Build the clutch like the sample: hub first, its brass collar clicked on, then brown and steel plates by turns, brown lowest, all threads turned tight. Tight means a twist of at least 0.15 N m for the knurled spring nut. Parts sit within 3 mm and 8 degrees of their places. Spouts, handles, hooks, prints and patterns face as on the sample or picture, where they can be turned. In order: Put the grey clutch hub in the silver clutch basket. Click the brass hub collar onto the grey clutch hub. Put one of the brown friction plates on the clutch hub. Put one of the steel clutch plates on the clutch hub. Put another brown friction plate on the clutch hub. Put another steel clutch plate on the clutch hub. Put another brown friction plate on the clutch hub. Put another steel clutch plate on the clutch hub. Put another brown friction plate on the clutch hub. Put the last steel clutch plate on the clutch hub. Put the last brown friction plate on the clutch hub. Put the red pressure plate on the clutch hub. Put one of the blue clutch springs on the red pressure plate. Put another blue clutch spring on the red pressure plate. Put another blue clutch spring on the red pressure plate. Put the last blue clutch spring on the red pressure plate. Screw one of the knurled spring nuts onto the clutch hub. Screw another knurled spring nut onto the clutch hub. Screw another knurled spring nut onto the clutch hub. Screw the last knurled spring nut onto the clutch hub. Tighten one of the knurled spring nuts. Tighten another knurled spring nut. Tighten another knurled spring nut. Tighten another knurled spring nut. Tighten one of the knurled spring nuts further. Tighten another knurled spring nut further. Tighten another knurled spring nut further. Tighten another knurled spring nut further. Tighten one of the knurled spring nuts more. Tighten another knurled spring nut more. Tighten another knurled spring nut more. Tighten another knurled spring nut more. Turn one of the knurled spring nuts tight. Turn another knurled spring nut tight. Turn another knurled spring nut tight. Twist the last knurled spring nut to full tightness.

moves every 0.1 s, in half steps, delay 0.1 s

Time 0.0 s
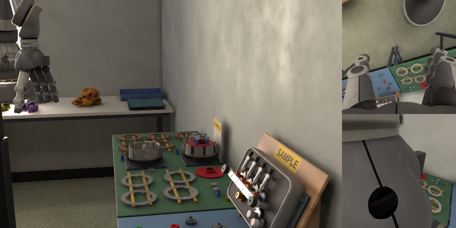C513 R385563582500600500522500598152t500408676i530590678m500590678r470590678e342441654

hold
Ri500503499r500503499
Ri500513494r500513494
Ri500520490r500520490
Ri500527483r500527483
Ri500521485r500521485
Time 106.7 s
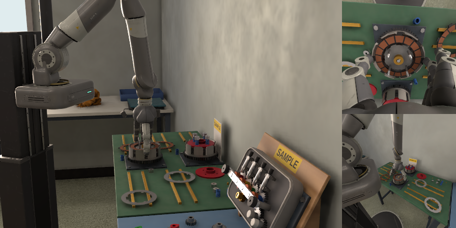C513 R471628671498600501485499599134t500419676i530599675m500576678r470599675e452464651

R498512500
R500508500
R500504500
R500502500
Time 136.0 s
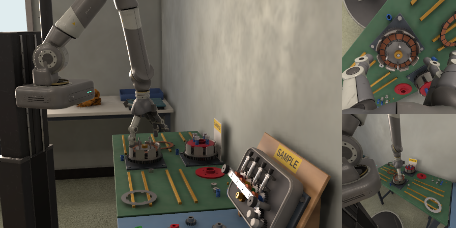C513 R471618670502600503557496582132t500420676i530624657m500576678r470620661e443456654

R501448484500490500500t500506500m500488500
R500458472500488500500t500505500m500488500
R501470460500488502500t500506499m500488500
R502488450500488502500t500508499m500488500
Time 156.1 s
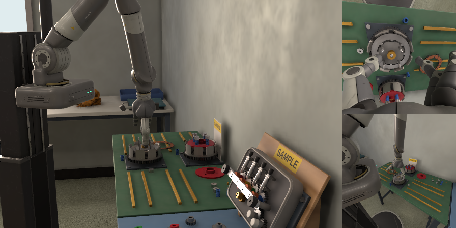C513 R470620675498599513485486598090t500442676i530624657m500555678r470624657e447460636

hold
R500490500498500500500
R500480502494500499500
R499466506494504499500
R503458514494508499500t500496500m500505500
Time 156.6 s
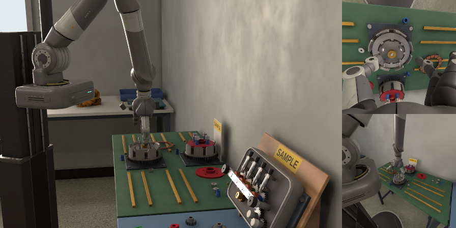C513 R470618675498599511485488598090t500442676i530624657m500555678r470624657e445458638

R511462533492518501500t500488500m500513500
R519474557492528501500t500479500m500520500
R524490576494532500500t500475500m500525500
R529504584494534500500t500484500
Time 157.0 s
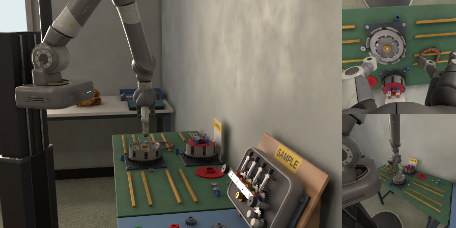C513 R472610682500600506499494600112t500432676i530624657m500567678r470624657e440453645

R529508586494534500500t500490500
R527508586494534500500t500494500
R527508586496534500500t500496499
R527510586500532500500t500499499
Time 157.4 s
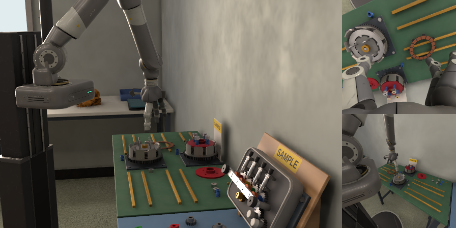C513 R478611701500600501525499597148t500414676i530624657m500585678r470624657e444458662

R527518580502534500500
R524526572502534500500
R519536557500532498500t500499500
R511546539500528498500
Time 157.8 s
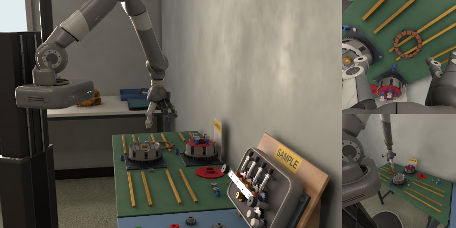C513 R484616719500600500550500587148t500413676i530624657m500585678r470624657e448465675

R508552523502526498500
R507554513502524498500
R503556508502522500500
R503554508502520500500
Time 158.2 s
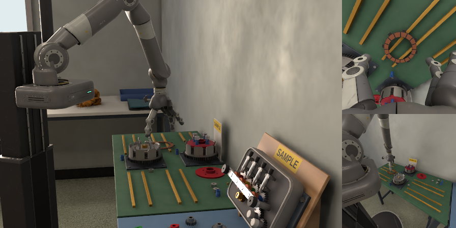C513 R486625725500600500566500575149t500413676i530624657m500585678r470624657e452474685

R500540504500516498500
R500524502500510498500
R500510500
hold
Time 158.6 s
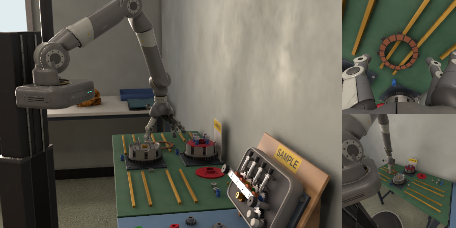C513 R487636727500600500576500565149t500413676i530624657m500585678r470624657e454481690

R500500500
hold
hold
hold
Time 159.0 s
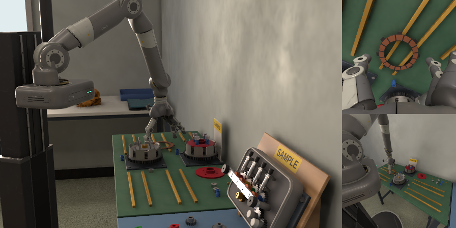C513 R487636727501600500576499565149t500412676i530624657m500585678r470624657e454481690

hold
R500508498
R498518500
R498524500
R498524500
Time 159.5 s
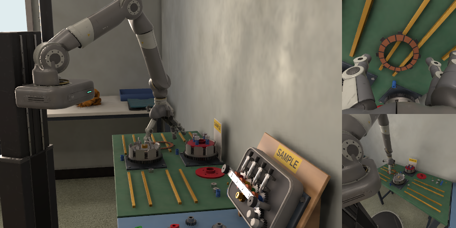C513 R487638727501600500576499565149t500412676i530624657m500585678r470624657e455483690

R500522500
R500518500
R500510500
R500502500
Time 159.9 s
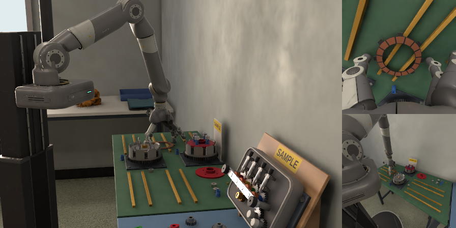C513 R487643727501600500576499565149t500412676i530624657m500585678r470624657e456486692

hold
hold
Rt500505500m500496500
Rt500513500m500488500
Rm500488500
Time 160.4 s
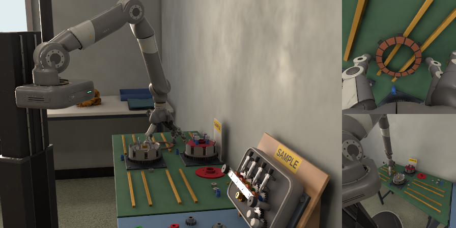C513 R487644727500600500576500565145t500414675i530624657m500583678r470624657e456487692

Rt500511501m500490500
Rt500498501m500498501
Rt500501502i500497503m500492502r500496503
Rt500504503i500493506m500489503r500493506
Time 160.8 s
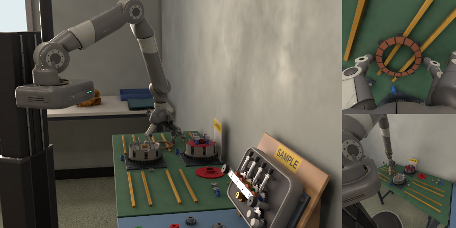C513 R487644727500600500576500565136t500418676i530624657m500577678r470624657e456487692

Rt500505502i500493506m500491502r500492506
Rt500508501i500492506m500490501r500492506
Ri500492506r500492506
Rt500507501i500492506r500492505
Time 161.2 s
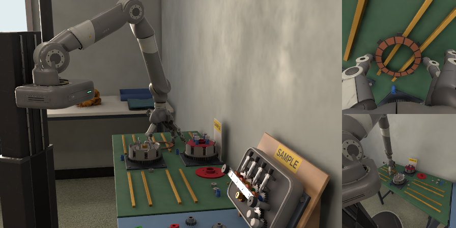C513 R487643727501600500576500565134t500418676i530616664m500575678r470615664e456486692

Ri500492505m500489502r500492505
R500494500i500492505r500492505
R500488500i500492505r500492504
R500482500i500492505r500492504
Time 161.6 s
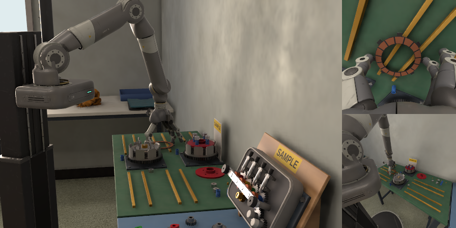C513 R487643727501600500576500565133t500419676i530606671m500575678r470605671e456486692

R500476498r500493504
R500466498500498500500
R498454496r500495503
R497434492500496500500
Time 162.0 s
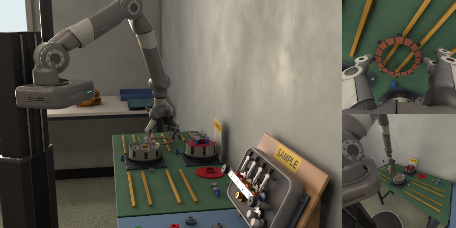C513 R487636727501600500576499565133t500418676i530599675m500575678r470597675e454482690

R497418488500494500500
R494410478500492500500
R491412467500492502500
R483434441500492502500
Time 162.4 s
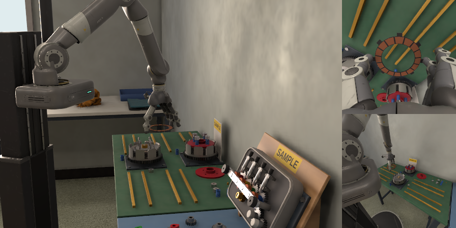C513 R485618723501600501572498569133t500418676i530599675m500575678r470595676e448469683

R477462418500490502500
R474484406498490500500
R472496402498492500500
R472500402500494502500
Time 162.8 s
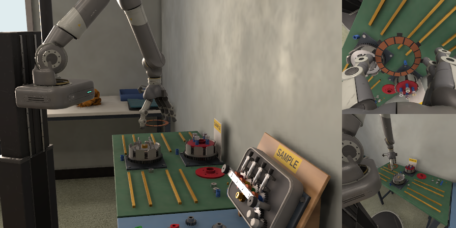C513 R480611705501600501567499574133t500418676i530599675m500575678r470595676e442458670

R472500402500494502500
R472502404498492500500
R474506410498492500500
R480516427498494502500
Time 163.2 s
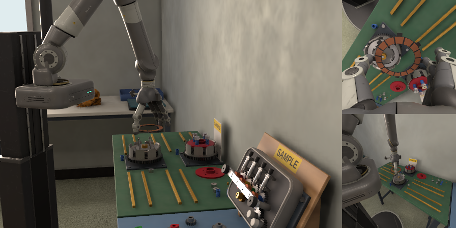C513 R474611683501600501563499578133t500418676i530599675m500575678r470595676e439453659

R485528445498496502500
R489536463500496500500
R492538475500496500500
R495534484
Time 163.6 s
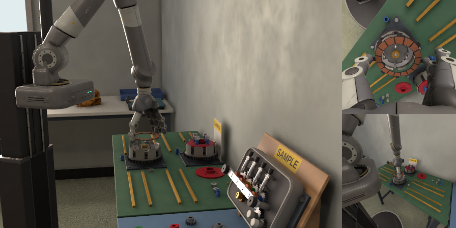C513 R471618672501600501560499580133t500418676i530599675m500575678r470595676e441455653

R497524492498498500500
R498512498
R500502498
hold
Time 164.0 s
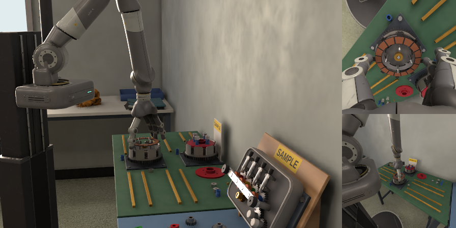C513 R470622671500600500559500581133t500418676i530599675m500575678r470595676e445458655

hold
hold
hold
hold
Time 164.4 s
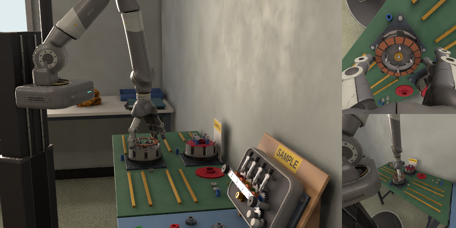C513 R470622670500600500559500581133t500418676i530599675m500575678r470595676e445458655

hold
R500506502500500498500
R500512504
R498516502
R500518500
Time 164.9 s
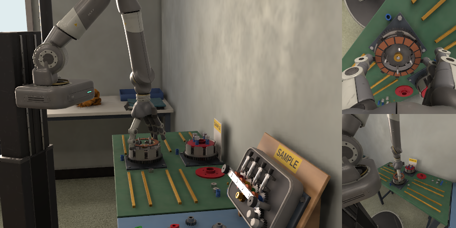C513 R470624671501600500559499581133t500418676i530599675m500575678r470595676e446459657

R500518500
R500514500
R500510500
R500508500
